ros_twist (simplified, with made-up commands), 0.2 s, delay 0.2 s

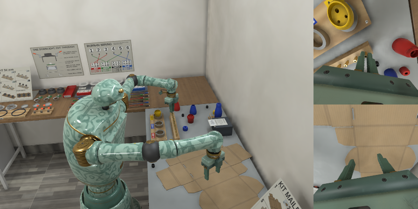R 682 -117 110, 0 0 -100, 68 73 0, 66. L 382 530 66, -1 0 -100, 45 89 -1, 9. Base. Camera 658 -1069 1045, -20 84 -49, 98 20 -6

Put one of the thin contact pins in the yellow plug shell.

right_twist: {linear: {x: 0.000, y: 0.000, z: 0.000}, angular: {x: 0.00, y: 0.00, z: 0.00}}
right_gripper: {position: 0.066}
left_twist: {linear: {x: 0.002, y: -0.001, z: 0.112}, angular: {x: 0.00, y: 0.00, z: 0.00}}
left_gripper: {position: 0.000}
cmd_vel: {linear: {x: 0.000, y: 0.000}, angular: {z: 0.00}}
